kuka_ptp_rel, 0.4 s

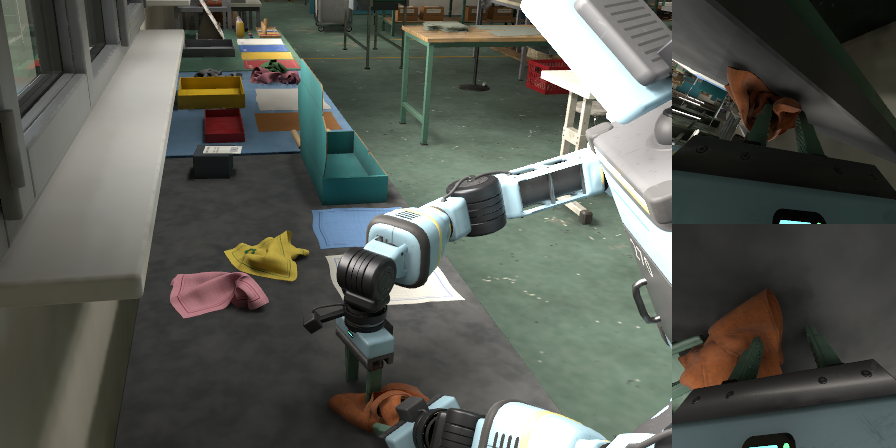R joints 104 -11 -84 47 74 -87 27, 569 82 20, 0 0 -100, 50 -86 0, 60. L joints 104 62 -109 109 129 -8 136, 520 178 27, 43 -75 -50, 76 60 -25, 32. Torso joints 396. Base. Camera 553 1015 710, 6 -92 -40, -100 -7 2

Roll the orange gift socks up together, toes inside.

R: GRIP(60.1)
L: PTP_REL {A1 -0.26, A2 0.06, A3 0.18, A4 -0.01, A5 0.00, A6 -0.02, A7 -0.14}
L: GRIP(25.9)
